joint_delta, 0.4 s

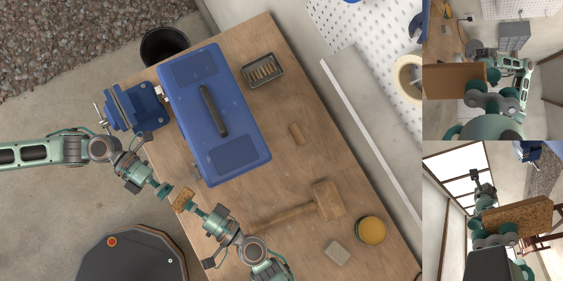R joints 129 50 5 119 -56 -22 0, 491 -189 279, 30 95 -1, -1 -1 -100, 0. L joints 97 16 61 88 -32 -35 -9, 502 -138 302, -29 -96 0, -30 9 95, 40. Torso joints 755. Camera 519 -229 1124, 16 4 -99, 30 -95 2

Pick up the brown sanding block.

R491503507500493501499500 L490469501487499519488460
